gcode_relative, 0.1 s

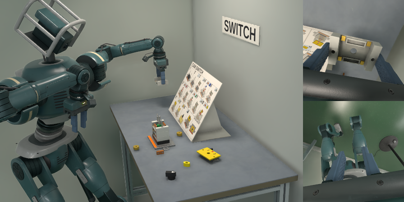R 276 -120 1022, -17 -1 -99, 0 -100 1, 33. L 133 640 966, 0 2 -100, -74 67 1, 88. Base. Camera 1269 -998 1586, -56 75 -35, 82 57 -7

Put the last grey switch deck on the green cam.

T2 G91 G1 X13.2 Y-22.5 Z2.5 A0.0 B0.0 C0.0 S78.1
